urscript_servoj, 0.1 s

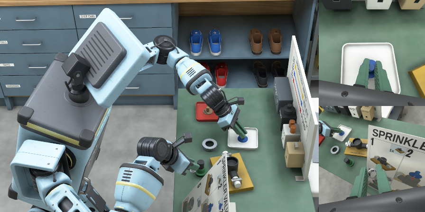R joints 107 45 -64 123 -101 75 33, 473 -93 269, 47 48 -74, 71 -70 0, 18. L joints 100 60 -96 103 52 -47 -130, 598 324 36, 63 -9 -77, -15 -99 -1, 12. Torso joints 464. Base. Camera 699 -1218 1501, -21 73 -65, 97 23 -5
servoj([1.8681, 0.7885, -1.1236, 2.1515, -1.7578, 1.3081, 0.5829]) # right
rq_move(213) # right
servoj([1.7388, 1.0536, -1.6772, 1.7938, 0.9073, -0.8273, -2.2760]) # left
rq_move(226) # left
set_torso([0.464])
set_base([0.000, 0.000, 0.0000])

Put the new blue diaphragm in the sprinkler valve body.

rq_move(255) # right
servoj([1.7579, 1.0572, -1.6690, 1.8036, 0.9295, -0.8482, -2.2881]) # left
rq_move(255) # left
